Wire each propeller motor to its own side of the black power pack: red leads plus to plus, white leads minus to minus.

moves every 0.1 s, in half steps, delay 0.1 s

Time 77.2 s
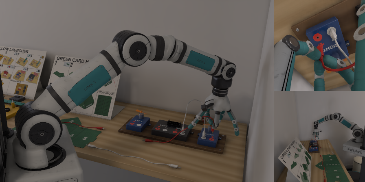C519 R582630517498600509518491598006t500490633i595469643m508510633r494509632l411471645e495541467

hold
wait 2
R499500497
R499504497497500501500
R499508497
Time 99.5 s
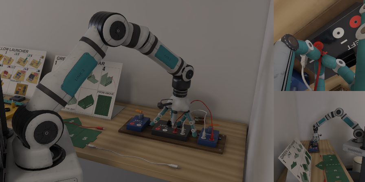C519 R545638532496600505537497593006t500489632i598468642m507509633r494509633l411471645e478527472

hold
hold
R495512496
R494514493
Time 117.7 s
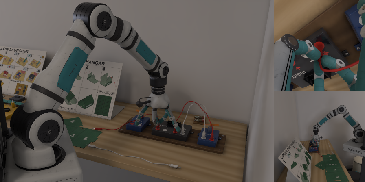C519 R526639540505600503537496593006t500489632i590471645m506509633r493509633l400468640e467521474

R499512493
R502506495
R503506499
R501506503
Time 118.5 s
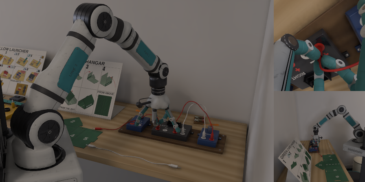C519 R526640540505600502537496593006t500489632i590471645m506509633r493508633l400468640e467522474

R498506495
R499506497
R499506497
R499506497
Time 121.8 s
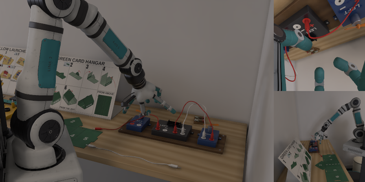C519 R515618538536582544523446581047t500470633i613463629m519526634r481526634l387463629e443505448

R385514492497486507500t500506499m494492499r504495499
R387524501488486512500t500503500m496495500r503496500
R393534513480488515500t500502500m500500499r501500500
R399546529469488519500t500504499i498501502m499500499r501498499l502500501
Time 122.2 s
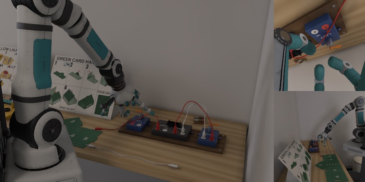C519 R492622538527586544518451585029t500478633i613463629m513518633r486519633l387463629e435504442

R407554539461488522500t500501500i500501500m499499500r501499500l500499500
R417560548456490524500t500501499m499498499r501498499l500499500
R426560547455490526500t500503498i497501503m497496498r503496498l503501503
R437552542461492522500t500499500i501499500m500499500r501499500l500501500
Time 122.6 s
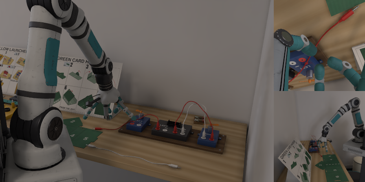C519 R472634546511598519516480597026t500480632i612464629m513517632r487518632l387463629e439507457

R450540532470492517500m500500501
R470522517482496511500
Rt500499501
hold
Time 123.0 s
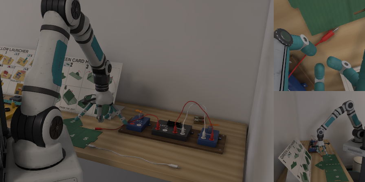C519 R463642551500600500513500599025t500479632i612463630m512517632r488517632l388464629e442514474

hold
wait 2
R500500500
hold
hold
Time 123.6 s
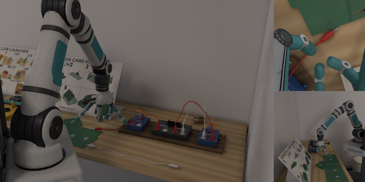C519 R463642551500600500513500599025t500479633i612464630m512517632r488517632l387464629e442514475

R501498498
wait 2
R496506498500498500500
R494516499
R489530499500496500500
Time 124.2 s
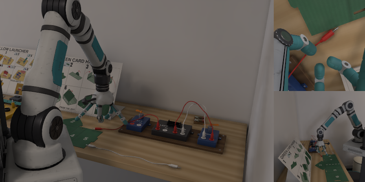C519 R463642551500600500513500599025t500479633i612464630m512517633r488517632l387464629e442514475

R488540501500494500500
R489542499
R492536499500496500500
R495526498
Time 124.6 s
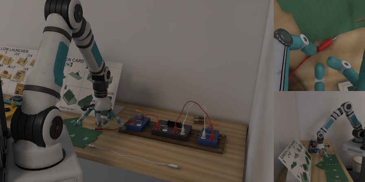C519 R461650552500600500510500599025t500479633i612464630m512517633r488517632l387464629e443517480

R498518499
hold
R499502497
Rt500501500m499499500r500499500
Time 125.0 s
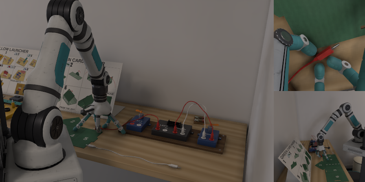C519 R460655552500600500509500600025t500479632i612464630m512517633r488517632l387464629e443519483

Rt500504500m497496500r502496500
Rt500504501
Rt500504501m497496500r503497500
Rt500503501m497496500r503497500
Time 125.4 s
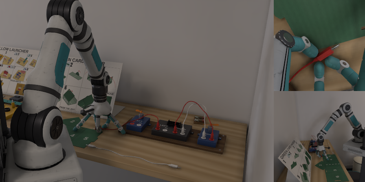C519 R460655552500600500509500600018t500483632i612464630m510514633r489514632l387464629e443519483

Rt500504501m497496500r503497500
Rt500504501m497496500r503496500
Rt500499501m500500499r503496501
Rm500500499r503496500
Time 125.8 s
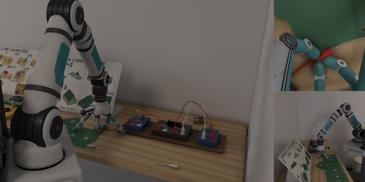C519 R460655552500600500509500600010t500487632i612464630m508511634r493511633l387464629e443519483

Rr503496500
Rt500499500r501499499
Rt500502499m498497498r501498498l501500501
Rt500505497i497501502m497495496r503497496l505501504
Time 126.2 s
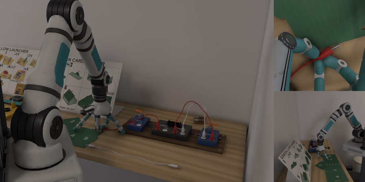C519 R460655552500600500509500600009t500486632i612464630m508511633r494508633l387464629e443519483

Rt500507496i494502505m496494495r504495495l506502505
Rt500505498i492503506m497496497r503496497l506502505
Rt500503499i493502506m497497498r502497498l506502505
Rt500503498i493502505m497496497r503497497l506502505
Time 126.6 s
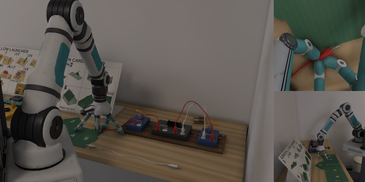C519 R460655552499600500509501600007t500488631i607465634m508510632r494508632l393465634e443519483

Rt500504497r503496496l506502505
Rt500505496i494502504m496495496l506502504
Rl506502504
Rr504495496l506502504
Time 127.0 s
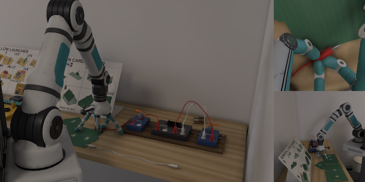C519 R460654552499600499509501600007t500488631i604466637m507510632r494508632l395466636e443519483

R503502499l506502504
R503498499
R503492497503504497500
R507488494503512497500l506502504
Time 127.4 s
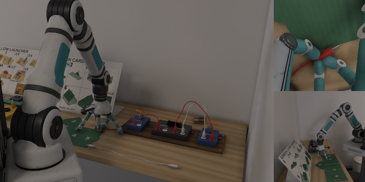C519 R460654552499600499509501600006t500488631i601467639m507510632r494507632l398467638e443519483

R513484491501524498500l507502504
R520480485501538498500l507502504
R527482479501550498500l507502504
R530486477501560498500
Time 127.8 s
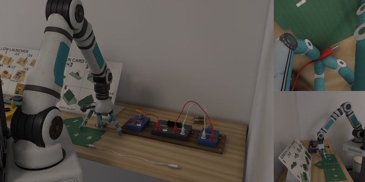C519 R464651550500600500530500595006t500488631i595469643m507510632r494507632l406469642e444517479

R532486477500566500500l504501502
R533486476500566500500
R534488474500566500500
R534488474500566500500
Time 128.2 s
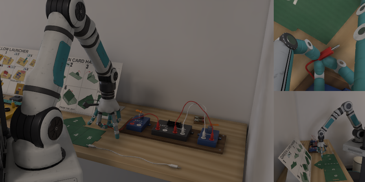C519 R471648545500600500571500571006t500488631i595469643m507510632r494507632l410471645e446515476

R533488476500566500500
R533488476498566499500
R534486474498566499500
R534486474500566500500
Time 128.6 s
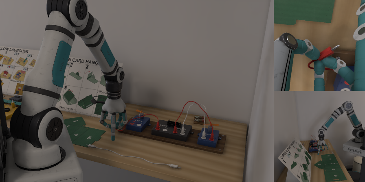C519 R478646540500600500596500529006t500488631i595469643m507510632r494507632l410471645e447514472

R535492476501566498500
R534498483500564500500
R533504491500554500500
R531512499500542500500
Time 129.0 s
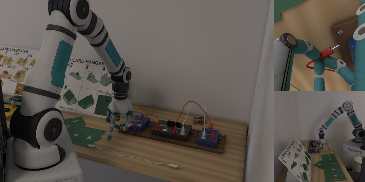C519 R485645536500600500598500482006t500488631i595469643m507510632r494507632l410471645e450513469

R524516506501528498500
R517512512501516498500
R510508511
R507502510500502500500
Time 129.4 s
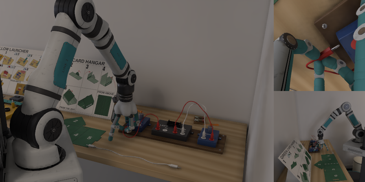C519 R490648538500600500593500464006t500488631i595469643m507510632r494507632l410471645e453515473

R503494508
R501486507
R501482507
R504482506
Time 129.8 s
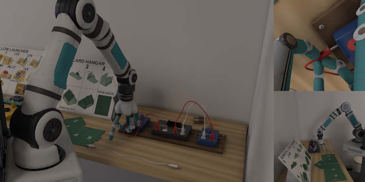C519 R491647538500600500593500463007t500487631i595469643m506510632r493507633l410471645e453516473

R504482506
R503482508503500499500
R503482508505500498500
R505482509508500497500
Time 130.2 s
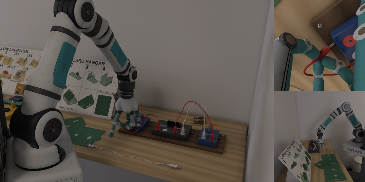C519 R491644539500600500593500463007t500486632i595469643m506510632r493507632l410471645e453515472

R505484509508500497500
R503486508509500495500
R501486507511498496500t500505497i504499497m498498498r504497497
R503486508513498495500
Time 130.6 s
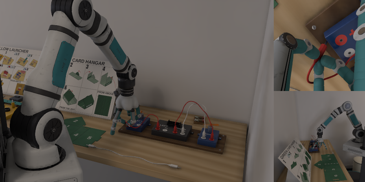C519 R492641542503600506593499463006t500487632i595469643m506508631r493507633l410471645e451514470

R505488509513500495500
R504488511511500496500r504496496
R504490511508500497500m498498498
R505492513505500498500
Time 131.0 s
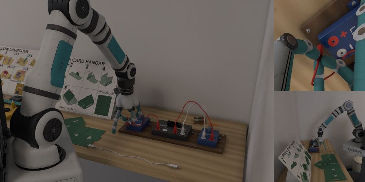C519 R493639544506599514593500464006t500488632i595469643m507508631r494508633l410471645e450512467

R501488507
R499480497t500501499m498499499r502498498
R497474492i506498496m498500500r502499499l498500499
R497474492i507498495l497499498
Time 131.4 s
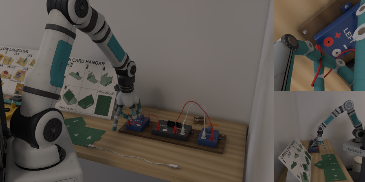C519 R494636546506599516593500464002t500490630i595469643m507507631r495506631l410471645e450512466

R498480495t500501500l496499498
R499490497i506498496l496499498
Ri506498496
Rr502498499
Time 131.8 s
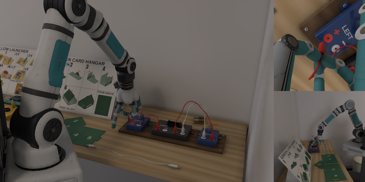C519 R493633545506599516593500464002t500490631i598468641m506507631r495506632l406470643e448510464

R499498497m498499499
R499494497501496498500i502499498l498499499
R499488497497490497500i502499498l496499498
R501484498493476492500i503499498l496498498
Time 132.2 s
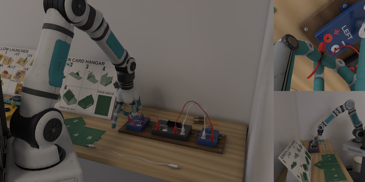C519 R493633545507598516594499466001t500490631i602467638m506507632r495505632l405469642e448510464

R503482499491462487500l496499498
R504484502487450485500l497499498
R505488504483442484500i504499497l498499498
R506494507479438484500l497499498
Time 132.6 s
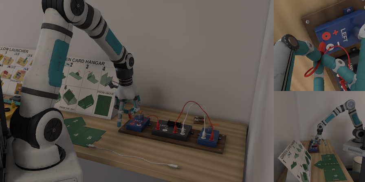C519 R494630545512599510599489496001t500490631i603466637m506507632r495505632l400468640e447510464

R507496508479436484500t500501499i503499497l497499498
R506498507478436486500i503499498l497499498
R506498507479436488500l498499498
R507498510476438489500i503499497l498499498
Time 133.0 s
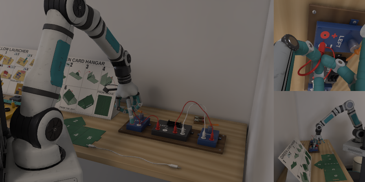C519 R496629547520598502588481544001t500490631i606466636m506507631r495505632l397466637e447512468

R508498512476440491500t500502499r502498498
R507498514479446493500i499500500m497498498r503498498l499500500
R508498512483456494500t500503498i496501503r503497497l501501501
R507498510486472496500i495502504m497497498l502501502
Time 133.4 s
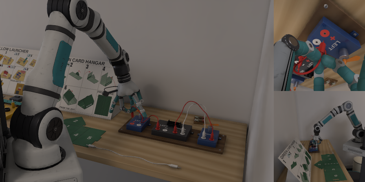C519 R498629550526596496561487578001t500490631i607465634m506507632r495505632l395466636e448514473

Rt500504497m496497497r504496496l503501502
R500498500i496501503m496496497l503501502
Rt500505496i497501502m496496496l503501502
Rt500506496i497501502r505495495l503501502
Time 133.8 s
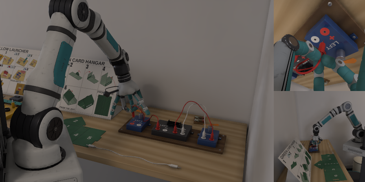C519 R499629551528596494554490584001t500490631i602467638m506507632r495505632l398467638e448515475

Ri497501502m495495496l503501502
Rt500507495i497501502m495494495r505494494l503501502
R497498497i497501502m494494494l503501502
Rt500508494i497501502m494493494r506493493l503501502
